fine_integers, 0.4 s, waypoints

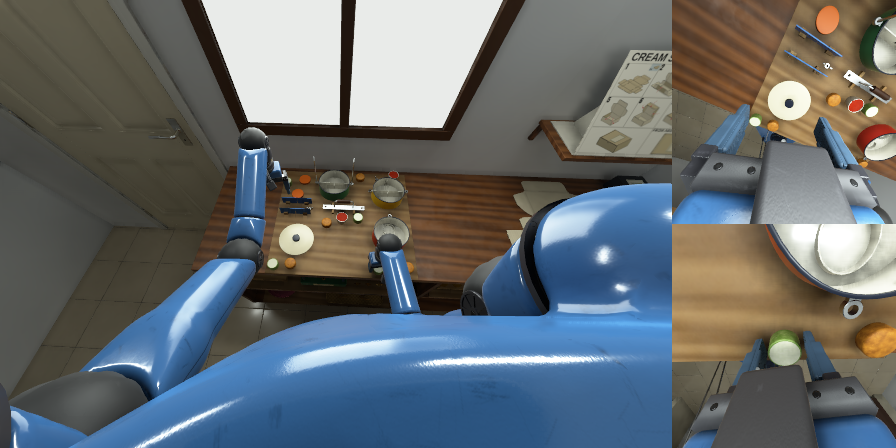R 337 -258 30, 0 0 -100, -13 -99 0, 54. L 634 74 266, 0 0 -100, 0 -100 0, 94. Base. Camera 94 -17 913, 48 -13 -87, -25 -97 0
33698,-25841,3048,31316,-2083,-25,5400,63376,7400,26609,-31415,-6,7,9400,0,0,0

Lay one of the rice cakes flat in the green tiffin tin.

33724,-25847,3091,31402,-2088,-2,3900,63385,7399,26603,-31416,-6,4,9400,-1,0,0
